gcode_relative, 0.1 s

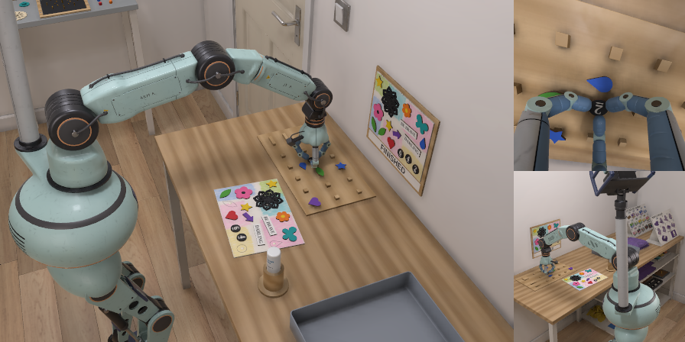R 636 -202 816, 1 0 -100, 57 82 1, 22, tips 0 -21 132, 16 9 132, -15 9 132. Base. Camera -369 -1191 1968, 47 60 -65, 78 -62 -1

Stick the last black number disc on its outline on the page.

G91 G1 X-10.3 Y-4.6 Z8.0 A0.0 B0.0 C0.0 S7.0
M100 (index) 1.7 0.3 0.9
M100 (middle) -1.2 0.8 0.1
